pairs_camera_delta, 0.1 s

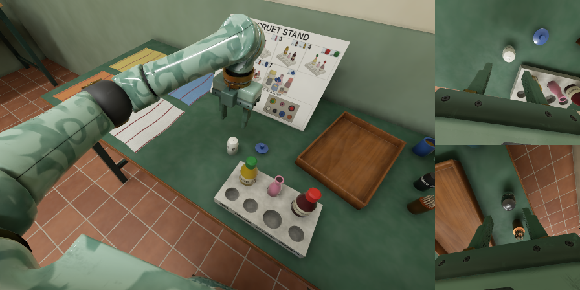R 598 49 482, 1 63 78, 67 58 -47, 55. L 46 -73 537, 0 62 79, 83 44 -34, 56. Base. Head 19 52. Camera 1333, 0 -62 -79

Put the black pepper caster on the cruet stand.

R: position x=+0 y=+0 z=-1 rotation rx=+0.1 ry=+0.0 rz=+0.0 | L: position x=-1 y=+0 z=+0 | base forward=-1 left=-5 turn_left=+1.4
